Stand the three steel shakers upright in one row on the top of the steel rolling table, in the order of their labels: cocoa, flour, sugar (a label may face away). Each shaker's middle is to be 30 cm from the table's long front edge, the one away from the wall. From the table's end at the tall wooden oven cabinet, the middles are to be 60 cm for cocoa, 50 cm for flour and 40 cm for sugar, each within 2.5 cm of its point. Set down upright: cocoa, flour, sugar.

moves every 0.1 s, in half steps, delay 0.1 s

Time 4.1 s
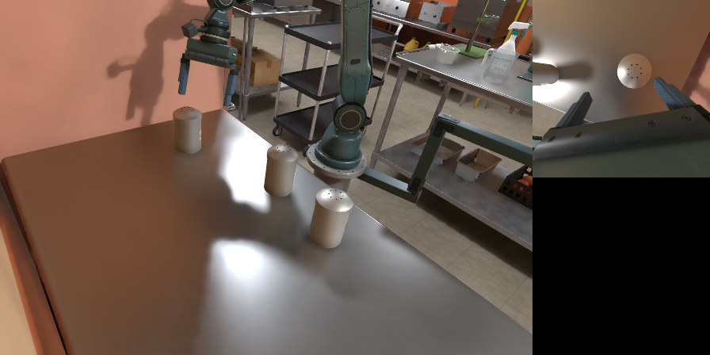C536 R473594453487594468407500537110

hold
R484500501498502500500
R468500502
R460500505498504500500
R468498504
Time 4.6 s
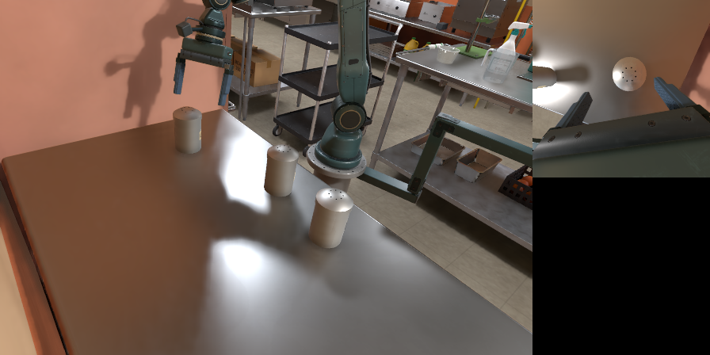C536 R469594453487593467407500538110

R480498503
R492500501
hold
hold
R496520492
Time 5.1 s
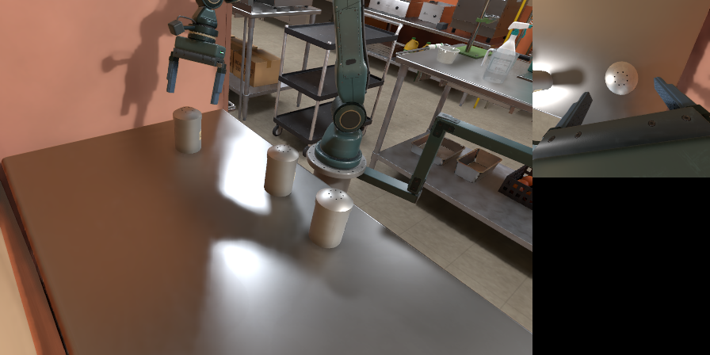C536 R466594453486593467408500539110

R491542485
R489562479
R491564479
R491560479
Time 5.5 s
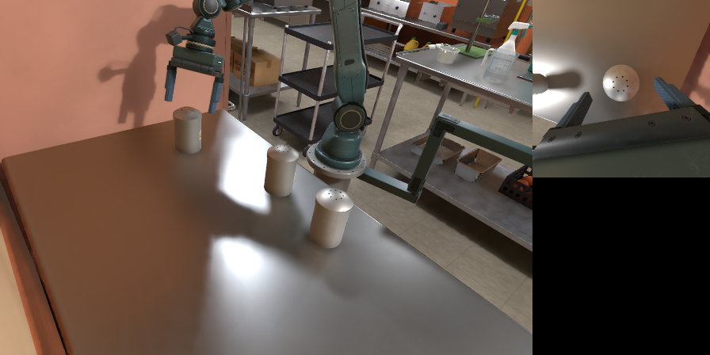C536 R464601451486593467408500539110

R493550482
R493538486
R497528490
hold
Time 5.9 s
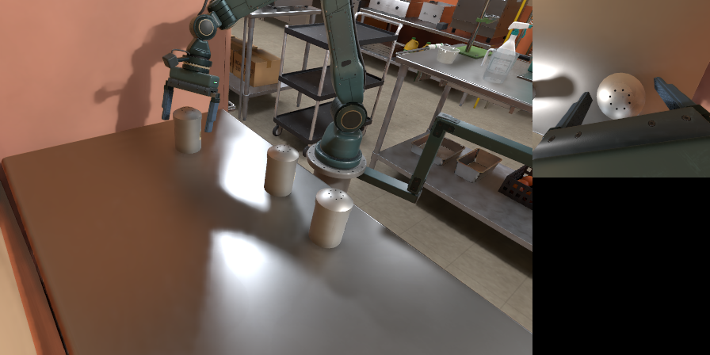C536 R463611447486593467408500539110

R500506498
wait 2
R500498500500500500460
R500498500500500500460
R500498500500500500460
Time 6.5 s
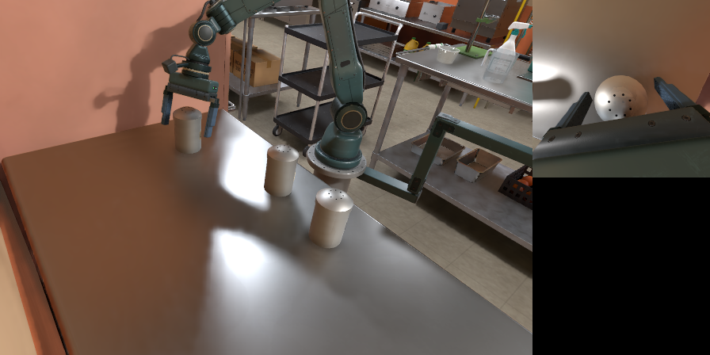C536 R463613447486593467408500539110

R500500500
R500500500500500500460
R500500500500500500460
R500500500500500500460
